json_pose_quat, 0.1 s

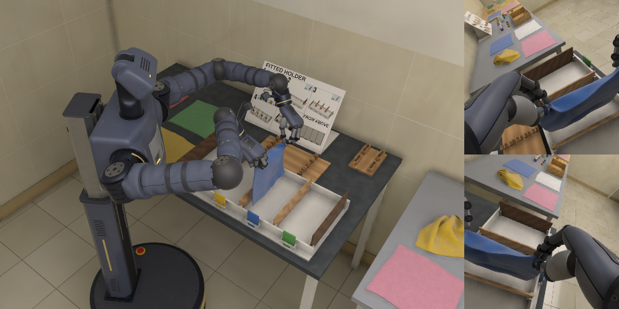R 470 45 247, 16 23 -96, 82 -58 0, 0, tips 14 43 122, 23 58 126, 7 58 126, -10 43 56, -22 41 51. L 568 186 240, -16 -23 -96, -82 58 0, 0, tips 17 -42 123, 24 -56 125, 6 -54 123, -10 -43 56, -22 -42 51. Base. Camera 465 -1163 1336, -6 75 -66, 100 9 2
{"right": {"position": [0.470, 0.045, 0.247], "rotation": [0.064, -0.879, -0.455, -0.125], "gripper": 0.000, "thumb": [0.014, 0.043, 0.122], "index": [0.023, 0.058, 0.126], "middle": [0.007, 0.058, 0.126], "ring": [-0.010, 0.043, 0.056], "little": [-0.022, 0.041, 0.051]}, "left": {"position": [0.568, 0.186, 0.240], "rotation": [0.123, 0.456, -0.879, 0.066], "gripper": 0.000, "thumb": [0.017, -0.042, 0.123], "index": [0.024, -0.056, 0.125], "middle": [0.006, -0.054, 0.123], "ring": [-0.010, -0.043, 0.056], "little": [-0.022, -0.042, 0.051]}, "base": [0.000, 0.000, 0.000]}

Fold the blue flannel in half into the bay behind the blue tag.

{"right": {"position": [0.465, 0.049, 0.236], "rotation": [0.063, -0.880, -0.453, -0.125], "thumb": [0.017, 0.057, 0.116], "index": [0.021, 0.047, 0.122], "middle": [0.005, 0.048, 0.120], "little": [-0.021, 0.041, 0.051]}, "left": {"position": [0.564, 0.188, 0.231], "rotation": [0.123, 0.452, -0.881, 0.065], "thumb": [0.018, -0.058, 0.116], "index": [0.022, -0.048, 0.122], "middle": [0.006, -0.048, 0.120], "ring": [-0.010, -0.042, 0.056]}}
